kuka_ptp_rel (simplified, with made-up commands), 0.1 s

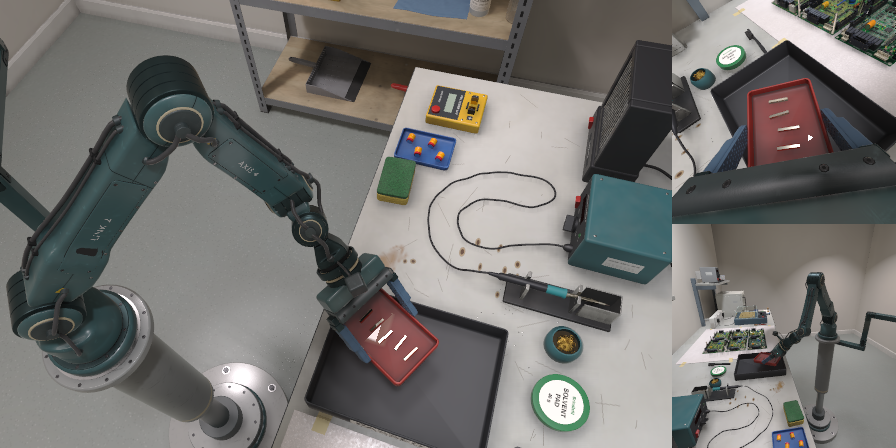R joints 0 43 122 45 -3 -113, 427 -200 87, 23 -71 -67, -95 -31 0, 99. Camera 286 -428 892, 17 48 -86, 90 -43 -7

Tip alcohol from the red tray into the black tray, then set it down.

PTP_REL {A1 0.79, A2 -0.21, A3 0.53, A4 -0.22, A5 -0.77, A6 -0.32}
GRIP(95.6)
